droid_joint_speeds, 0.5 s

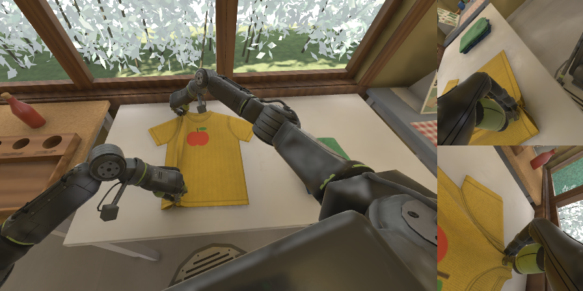R joints 67 11 -56 40 81 -54 -68, 687 -71 33, 30 -2 -95, 26 96 6, 0, tips 13 39 125, 17 53 126, 5 52 127, -12 47 122, -28 49 109. L joints 46 35 -61 117 80 -75 -37, 323 31 34, 0 0 -100, 26 97 0, 0, tips 15 -37 125, 21 -52 126, 4 -52 126, -12 -48 122, -28 -49 109. Torso joints 345. Base. Head -20 52. Camera 94 -25 546, 58 -21 -79, -34 -94 0

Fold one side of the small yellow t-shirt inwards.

[0.05, 0.03, 0.00, 0.08, -0.02, -0.06, 0.09, 1.00, -0.001, -0.008, 0.002, -0.001, 0.004, 0.002, -0.001, 0.002, 0.000, 0.000, 0.000, 0.000, 0.000, 0.000, 0.000, 0.07, 0.00, 0.04, 0.05, 0.06, -0.06, 0.07, 1.00, 0.000, 0.000, 0.000, 0.000, 0.000, 0.000, 0.000, 0.000, 0.000, 0.000, 0.000, 0.000, 0.000, 0.000, 0.000, 0.000, 0.000, 0.000, 0.000, 0.00, 0.00]
